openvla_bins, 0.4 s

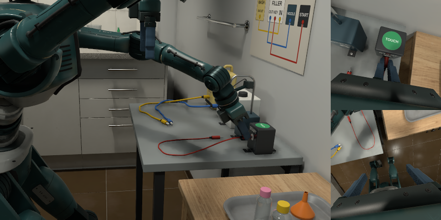R -46 -151 861, -4 95 31, 17 31 -94, 110. L 250 76 1076, 48 80 36, 18 31 -93, 11. Base. Camera 452, 4 -95 -31

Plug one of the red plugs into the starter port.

128 128 128 128 128 128 255 134 128 129 128 128 128 1 128 128 128
